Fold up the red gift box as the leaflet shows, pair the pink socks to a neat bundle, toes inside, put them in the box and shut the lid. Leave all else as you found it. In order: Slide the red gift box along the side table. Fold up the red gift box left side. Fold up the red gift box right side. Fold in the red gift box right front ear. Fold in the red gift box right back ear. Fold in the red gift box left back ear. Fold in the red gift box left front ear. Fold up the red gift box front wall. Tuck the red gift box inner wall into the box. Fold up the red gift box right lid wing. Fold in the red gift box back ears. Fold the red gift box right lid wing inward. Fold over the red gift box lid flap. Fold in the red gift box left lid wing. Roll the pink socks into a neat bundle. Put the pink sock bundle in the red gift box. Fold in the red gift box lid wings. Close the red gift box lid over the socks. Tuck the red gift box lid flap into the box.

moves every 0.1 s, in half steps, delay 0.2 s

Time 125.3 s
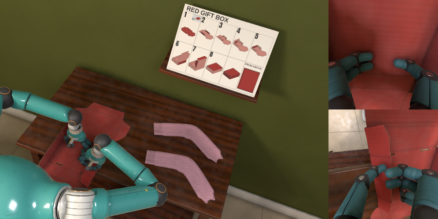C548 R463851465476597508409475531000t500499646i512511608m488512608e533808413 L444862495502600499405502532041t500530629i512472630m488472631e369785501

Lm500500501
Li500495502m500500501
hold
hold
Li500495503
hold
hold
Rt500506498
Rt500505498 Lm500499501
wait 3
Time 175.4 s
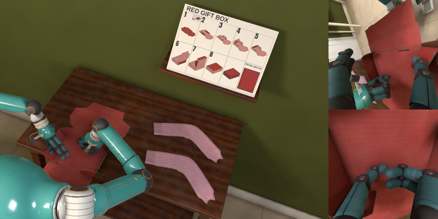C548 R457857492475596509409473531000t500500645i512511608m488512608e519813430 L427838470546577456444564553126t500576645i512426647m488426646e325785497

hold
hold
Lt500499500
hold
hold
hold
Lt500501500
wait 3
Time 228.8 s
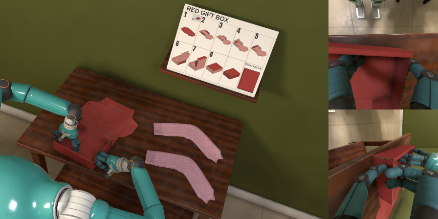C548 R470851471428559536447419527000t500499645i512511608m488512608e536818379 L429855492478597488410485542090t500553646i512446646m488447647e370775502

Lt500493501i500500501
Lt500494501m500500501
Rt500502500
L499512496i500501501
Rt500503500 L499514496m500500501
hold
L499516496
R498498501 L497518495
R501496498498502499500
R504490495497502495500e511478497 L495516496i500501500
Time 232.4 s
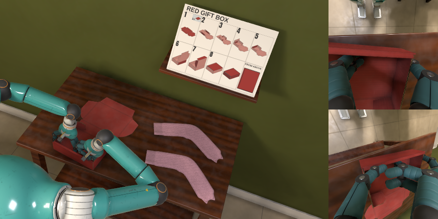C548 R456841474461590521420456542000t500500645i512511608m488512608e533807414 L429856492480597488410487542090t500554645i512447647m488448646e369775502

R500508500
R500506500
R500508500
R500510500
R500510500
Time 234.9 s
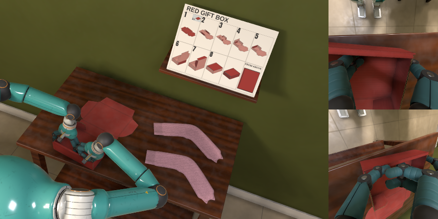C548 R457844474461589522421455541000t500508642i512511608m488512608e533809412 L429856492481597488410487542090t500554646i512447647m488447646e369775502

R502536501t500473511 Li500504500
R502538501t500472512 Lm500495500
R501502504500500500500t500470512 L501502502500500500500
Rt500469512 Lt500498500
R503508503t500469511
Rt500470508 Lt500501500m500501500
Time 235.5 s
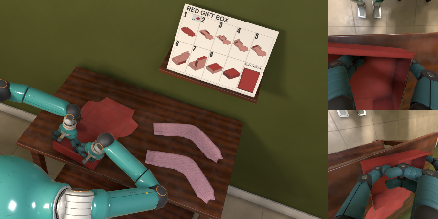C548 R457844474461589523421455540000t500506644i512511608m488512608e534809412 L429856492482598488410488541090t500554646i512447646m488446647e368775502

Rt500470508 Li500501500
Rt500470508 Lt500502500m500502500
L498502501m500503500
L493500504499496502500i500500501
L486498506499492502500i500500501
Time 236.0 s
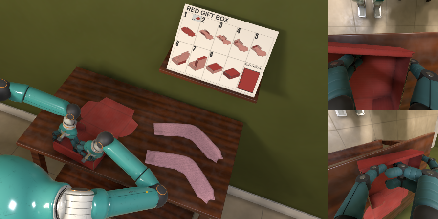C548 R456842474460589523421454540000t500499647i512511608m488512608e534808412 L429856492481597488410487541090t500554646i512449646m488444646e369775502

Rt500471507 L481498507498486499500
L482498505499484498500
L488500505i500500499
Rt500472507 Li500499499
Rt500473507 L502502501499500502500
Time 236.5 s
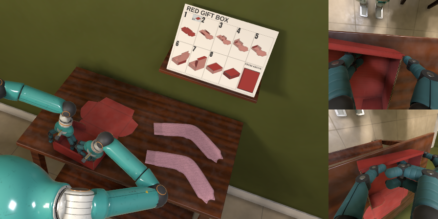C548 R456842474460588523421453540000t500498647i512511608m488512608e534808412 L425855494483597486406488532090t500554646i512448647m488446646e364774503

Rt500474507
Rt500475507
Rt500476507 L499500502500496500500t500494500i500506500m500506500
L491500502500488500500t500488500i500513500m500512500
Rt500477507 L485502502500478500500m500512500
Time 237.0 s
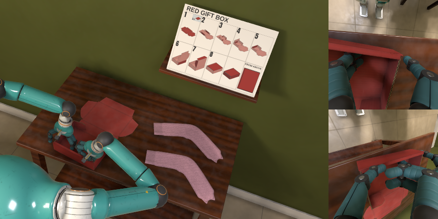C548 R456842474460589523421454540000t500498646i512511608m488512608e534808412 L424855494482597486406487532090t500554646i512447646m488447646e363774503

Rt500477507 L486502498499472498500t500492500i500512500m500512500
Rt500478507 L489502495499468498500t500496500i500512500m500512500
L492502493498468499500t500496500i500512500m500512500
Rt500478507 L492502493498468499500t500494500i500512500m500512500e481496501
Rt500479507 L494502492498466499500t500489500i500512500m500512500
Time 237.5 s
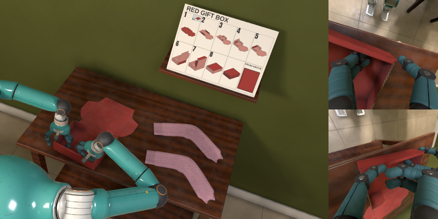C548 R456843474460589523421454540000t500499646i512511608m488512608e534808412 L421855493487597482401489509061t500542646i512463647m488464646e358774503

L494502492500466500500t500488500i500512500m500512500
L498504491501466498500t500488500i500513500m500511500
Rt500479507 L501504490499466498500t500487500i500500499m500505500
Rt500480507 L503504490498466499500t500494500i500503499m500501500
L505504489498466499500t500493497i500509497m500505498
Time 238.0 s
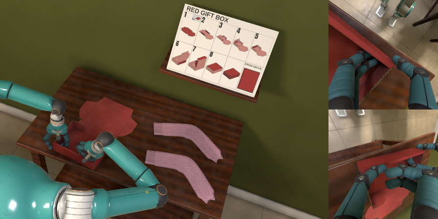C548 R456843474460589523421454540000t500499645i512511608m488512608e534808412 L421855491495597478403490477034t500527646i512473648m488480647e352774503

L509502492499466498500t500485493i500519495m500514495
Rt500481507 L509500492499466498500t500475487i500526491m500522491e490494499
L508500494500466500500t500478488i500523491m500518491
L510500495501468498500t500478489i500526490m500516493
L511500493499468498500t500480490i500523491m500513495
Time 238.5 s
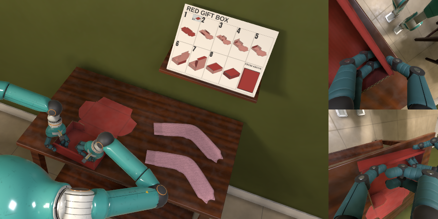C548 R456843474460589523421454540000t500499645i512511608m488512608e534808412 L422855489503597477415490448009t500513641i512480645m488494642e349774503

Rt500482507 L512498495499470498500t500480491i500520492
Rt500483507 L512498495499472498500t500482492i500517494
L514500496499472498500t500485494i500512496m500510496
Rt500484507 L516500496499474498500t500489495i500508497m500507497
Rt500485506 L515500498499476498500t500493497i500503499m500504499
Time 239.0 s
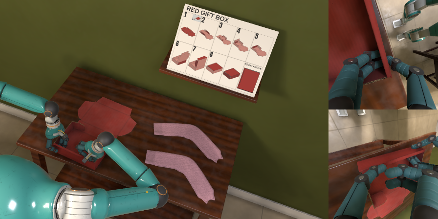C548 R457842474461589523421455540000t500498646i512511608m488512608e534808411 L423855488510597479434491425005t500513642i512487644m488494642e346774503

L517500499499478496500t500497499i500498501m500501500
Rt500485506 L516500501499480498500t500499500i500494502m500499501
Rt500485506 L511500503499484498500t500501501i500492503m500498501e502494501
Rt500486506 L506500506501488498500t500502501i500497501m500498501
L504500507t500503501i500499500m500498501
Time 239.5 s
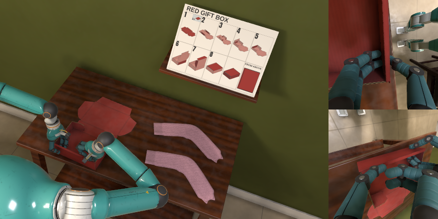C548 R457842474461589523421455540000t500499646i512511608m488512608e534808411 L425855487516597480451490413009t500516644i512486645m488492644e345774503

Lt500501501i500500501m500493502
Rt500486505 Lt500500501m500492502
Li500500501
hold
Lt500498500
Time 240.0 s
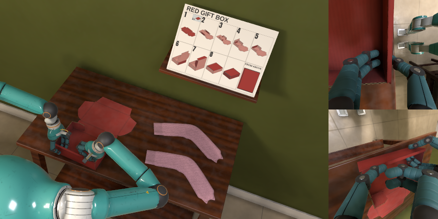C548 R457843474461589523421455540000t500499646i512511608m488512608e534808411 L426855488517597481455491411018t500520646i512483647m488485646e345773503

R499500502500500500500
hold
Rt500489505 Lt500498499
R502508501t500491504 L500500500
Rt500493503 Lt500498499
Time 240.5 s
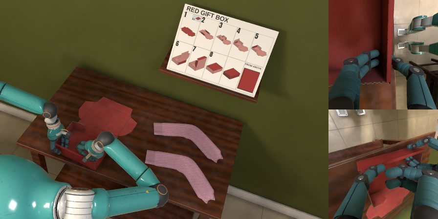C548 R457842474461589523421454540000t500495647i512511608m488512608e534807412 L426855488517597481455491411018t500519646i512483647m488483646e345773503

Li500505499m500503500
Rt500493503 L500502500t500499500i500506499m500504500
R502510501t500494502 L499500498i500506499m500505500
Rt500495502 L499500496i500505500m500505500
R502512501t500495502 L499502498i500504500m500505500
Rt500496502 Li500504500m500505500
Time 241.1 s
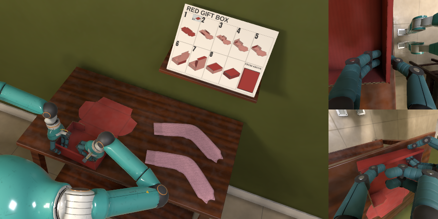C548 R457842474461589523421454540000t500497647i512511608m488512608e534807411 L426855488517597481455491411014t500518646i512488646m488486646e345773503

R500512500 Li500501500m500505500
Li500499500m500505500
R500512500t500495503 Lt500496499i500503499m500502499
Lt500491497i500507497m500506497
Lt500486494i500511495m500510494
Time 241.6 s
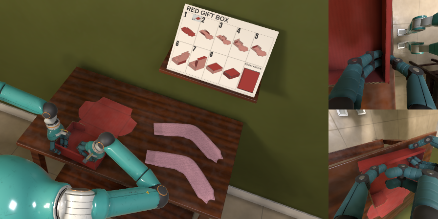C548 R458843474461589523421454540000t500499646i512511608m488512608e534808411 L426855487517597482455491411009t500517645i512490647m488492647e344773503

Rt500494503 Lt500486494i500512495m500511494
L500500500m500511495
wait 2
R499506502497498497500t500493503 Lt500489495m500510496
R501502502494494494500 Lt500490496i500509496m500508496
R506498502489492488500 Lt500491497i500508497m500507497
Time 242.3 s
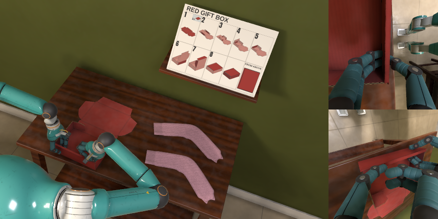C548 R458843474461589523421455540000t500501645i512511608m488512608e534808411 L426855487517597482455491411005t500514644i512492646m488493646e344773503

R508496500486492483500 Lt500492497
R511496499487494479500 Lt500493497i500507497m500506498
R511498497490496478500
R510498495490498478500t500497501 Lm500505498
R507500496490500478500t500498501 Lt500493498i500506498
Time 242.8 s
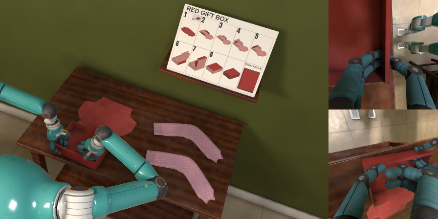C548 R459842474471595513414468539000t500497647i512511608m488512608e532804419 L426855487517597481455491411005t500515645i512492646m488493646e344773503

R504502499490500476500t500499500
R500504500490500476500t500501500
R500504500491500481500
R500506500493500488500e486484525
R500506500496500493500t500499500 Lm500504498
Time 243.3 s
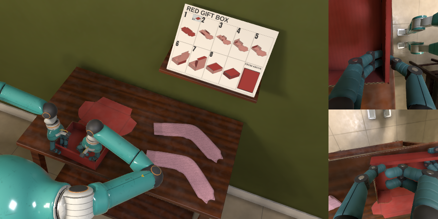C548 R462842473491599504409490540000t500498647i512511608m488512608e527800429 L426855487517597481455491411005t500515645i512492646m488493646e344773503

R500504500499500498500t500499500
R498504499
Rt500499501
hold
R500510500
R498516499t500500501
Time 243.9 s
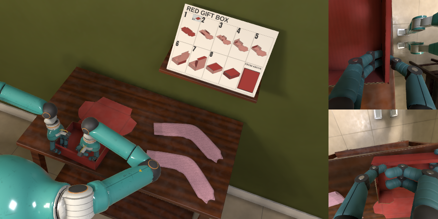C548 R462842473498600501409497541000t500499645i512511608m488512608e525798433 L426855487517597481455491411005t500515645i512492646m488492646e344773503

R498520499
R498524499
R496528501
hold
R493528502t500496504
